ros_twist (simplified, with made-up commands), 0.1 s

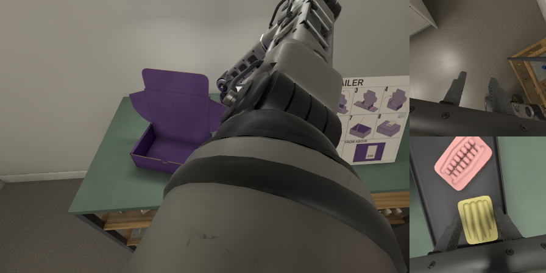R 156 -636 19, -16 -12 -98, -61 79 0, 56. L 506 323 142, 26 -8 -96, -28 -96 1, 40. Base. Head -69 46. Camera 69 -75 511, 25 -65 -72, -93 -36 0

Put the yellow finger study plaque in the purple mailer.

right_twist: {linear: {x: 0.000, y: 0.000, z: 0.000}, angular: {x: 0.00, y: 0.00, z: 0.00}}
right_gripper: {position: 0.053}
left_twist: {linear: {x: 0.000, y: 0.000, z: 0.000}, angular: {x: 0.00, y: 0.00, z: 0.00}}
left_gripper: {position: 0.040}
cmd_vel: {linear: {x: 0.000, y: 0.000}, angular: {z: 0.00}}
head: {pan: 0.00, tilt: 0.00}
